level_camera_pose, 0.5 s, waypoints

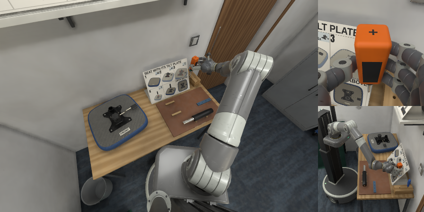R 294 652 824, -56 42 71, 79 1 62, 36, tips 0 -30 175, 30 28 178, 0 29 178, -30 29 178. Base. Head 5 57. Camera 932, 0 84 54, 100 0 0
R573663456444542571579501562036t500500500i500500500m500500500r500500500 B500500500 E500500

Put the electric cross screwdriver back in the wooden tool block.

R591670469461542582590500543021t500527490i500484495m500484495r500483495
